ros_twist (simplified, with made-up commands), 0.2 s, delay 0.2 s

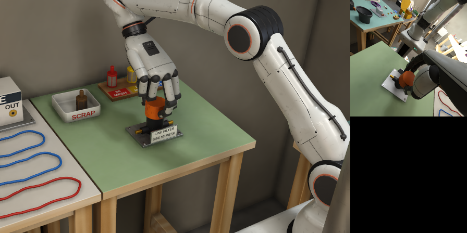R 597 118 94, -1 -1 -100, -99 -11 1, 46, tips 10 33 176, 35 98 178, 10 102 179, -14 60 80, -31 59 72. Camera -466 824 873, 68 -49 -54, -54 -84 8

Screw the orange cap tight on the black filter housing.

twist: {linear: {x: -0.002, y: 0.007, z: -0.002}, angular: {x: 0.03, y: 0.01, z: -0.07}}
gripper: {position: 0.030}
thumb: {thumb_x: 0.017, thumb_y: 0.003, thumb_z: -0.003}
index: {index_x: 0.000, index_y: 0.000, index_z: 0.000}
middle: {middle_x: -0.002, middle_y: -0.006, middle_z: 0.000}
ring: {ring_x: 0.000, ring_y: 0.000, ring_z: 0.000}
little: {little_x: 0.000, little_y: 0.000, little_z: 0.000}
